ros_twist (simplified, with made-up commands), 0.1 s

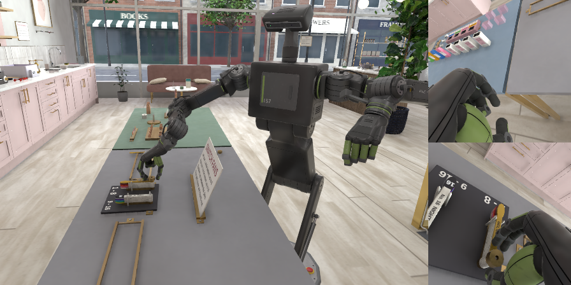R 518 -318 62, 0 0 -100, 55 -83 0, 32, tips 15 23 124, 24 71 125, 6 71 125, -9 39 64, -21 39 59. L 429 372 266, 1 0 -100, -98 20 -1, 8, tips 17 -30 107, 18 -64 108, 7 -43 74, -10 -40 66, -22 -39 60. Base. Camera 1218 489 561, -77 -56 -32, -59 81 2

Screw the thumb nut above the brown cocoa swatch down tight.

right_twist: {linear: {x: -0.007, y: -0.001, z: 0.004}, angular: {x: -0.02, y: -0.02, z: 2.10}}
right_gripper: {position: 0.033}
right_thumb: {thumb_x: 0.000, thumb_y: 0.000, thumb_z: 0.000}
right_index: {index_x: 0.000, index_y: 0.000, index_z: 0.000}
right_middle: {middle_x: 0.000, middle_y: 0.000, middle_z: 0.000}
right_ring: {ring_x: 0.001, ring_y: -0.001, ring_z: 0.015}
right_little: {little_x: 0.000, little_y: 0.000, little_z: 0.000}
left_twist: {linear: {x: -0.004, y: -0.005, z: 0.003}, angular: {x: 0.00, y: 0.00, z: 0.00}}
left_gripper: {position: 0.008}
left_thumb: {thumb_x: 0.000, thumb_y: 0.000, thumb_z: 0.000}
left_index: {index_x: 0.000, index_y: 0.000, index_z: 0.000}
left_middle: {middle_x: 0.000, middle_y: 0.000, middle_z: 0.000}
left_ring: {ring_x: 0.000, ring_y: 0.000, ring_z: 0.000}
left_little: {little_x: 0.000, little_y: 0.000, little_z: 0.000}
cmd_vel: {linear: {x: 0.000, y: 0.000}, angular: {z: 0.00}}
